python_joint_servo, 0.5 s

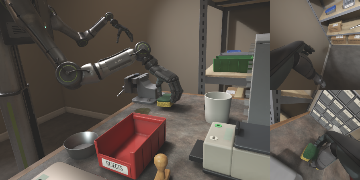R joints 22 25 86 0 -80 43, 694 -479 44, 1 0 -100, 77 -64 1, 50, tips 18 19 149, 25 87 150, 5 86 149, -15 82 145, -33 83 130. L joints 32 51 98 47 -90 15, 687 496 289, 0 0 -100, -100 0 0, 114, tips 18 13 147, 25 -124 148, 5 -124 149, -15 -125 145, -33 -123 122. Torso joints 876. Camera 368 -1253 337, 20 94 -28, 97 -23 -8
right.servo_j([0.392, 0.436, 1.499, -0.001, -1.395, 0.752])
right.gripper.move(0.050)
right.move_thumb(0.018, 0.019, 0.149)
right.move_index(0.025, 0.087, 0.150)
right.move_middle(0.005, 0.086, 0.149)
right.move_ring(-0.015, 0.082, 0.145)
right.move_little(-0.033, 0.083, 0.130)
left.servo_j([0.561, 0.886, 1.715, 0.820, -1.563, 0.264])
left.gripper.move(0.114)
left.move_thumb(0.018, 0.013, 0.147)
left.move_index(0.025, -0.124, 0.148)
left.move_middle(0.005, -0.124, 0.149)
left.move_ring(-0.015, -0.125, 0.145)
left.move_little(-0.033, -0.123, 0.122)
torso.move(0.876)

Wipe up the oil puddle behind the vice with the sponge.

right.servo_j([0.228, 0.475, 1.670, 0.001, -1.453, 0.859])
right.gripper.move(0.035)
right.move_thumb(0.017, 0.025, 0.148)
right.move_index(0.025, 0.084, 0.149)
right.move_middle(0.005, 0.085, 0.149)
right.move_ring(-0.015, 0.080, 0.145)
left.servo_j([0.562, 0.883, 1.710, 0.816, -1.562, 0.261])
